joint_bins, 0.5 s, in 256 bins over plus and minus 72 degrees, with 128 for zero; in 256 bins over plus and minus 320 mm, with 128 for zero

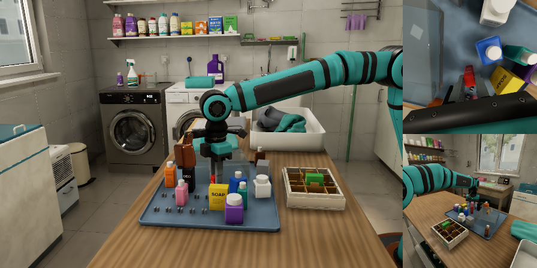R joints -22 16 87 0 76 -21, 764 288 883, 0 0 -100, -69 72 0, 22. Base. Camera 541 1150 1293, 28 -91 -29, -96 -29 -3

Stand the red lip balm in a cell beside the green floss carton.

128 128 125 128 131 128 28 128 128 128
